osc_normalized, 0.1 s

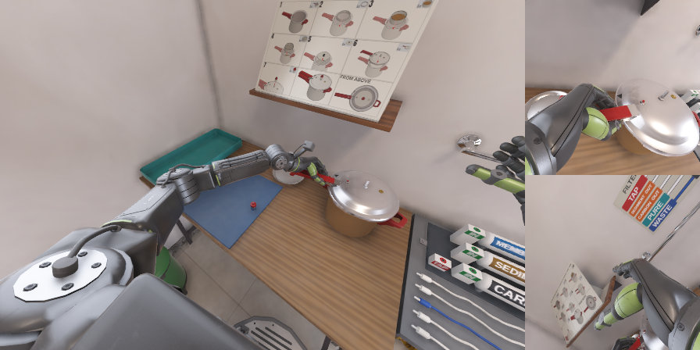R 457 -205 474, 59 79 16, 79 -61 10, 96, tips 15 -12 123, 21 106 124, 4 106 125, -13 107 122, -28 104 102. L 609 31 181, -3 -73 -68, -100 1 3, 18, tips 16 -32 124, 21 -68 126, 3 -61 125, -13 -59 121, -26 -59 108. Base. Head 26 44. Camera 98 35 645, 65 32 -69, 44 -90 0

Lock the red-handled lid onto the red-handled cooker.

[0.000, 0.000, 0.000, 0.000, 0.000, 0.000, -1.00, 0.000, 0.000, 0.000, 0.000, 0.000, 0.000, 0.000, 0.000, 0.000, 0.000, 0.000, 0.000, 0.000, 0.000, 0.000, 0.000, 0.000, 0.000, 0.000, 0.000, 0.000, 0.88, 0.000, 0.033, 0.000, 0.001, -0.025, 0.000, -0.001, -0.019, 0.000, 0.000, -0.013, 0.000, 0.004, -0.013, 0.003, 0.000, 0.000, 0.000, 0.000, 0.000]
